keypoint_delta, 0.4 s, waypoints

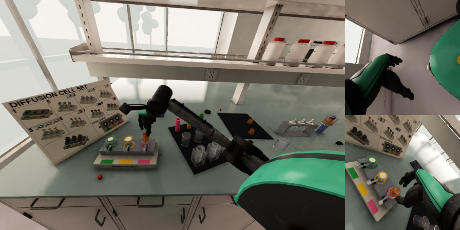R -100 339 391, -5 100 -2, -50 0 86, 35, tips 15 22 124, 24 72 125, 6 72 125, -10 40 66, -22 39 60. L -311 925 -182, -7 98 -20, 47 -14 -87, 96, tips 15 12 123, 21 -106 124, 4 -106 125, -13 -107 122, -28 -104 102. Base. Head -32 28. Camera 1343, 3 54 84, 100 -5 0

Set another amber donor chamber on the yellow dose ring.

R636475534490500493515501515t500497500i499502500m500503500r500500500l500500500 L500500500 B500500500
